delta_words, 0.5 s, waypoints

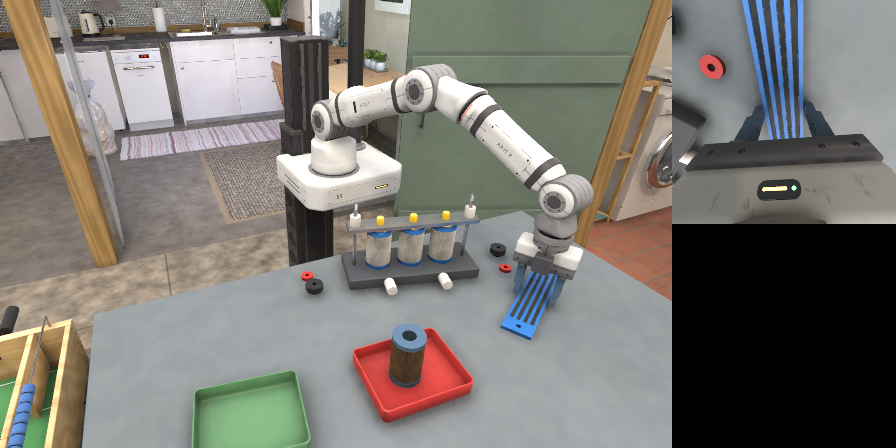R 412 569 680, -1 100 0, 81 0 -59, 59. Camera 583, 0 51 86, 100 0 0

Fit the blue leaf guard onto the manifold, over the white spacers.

R up 15 away 1 tipaway 0 close 13
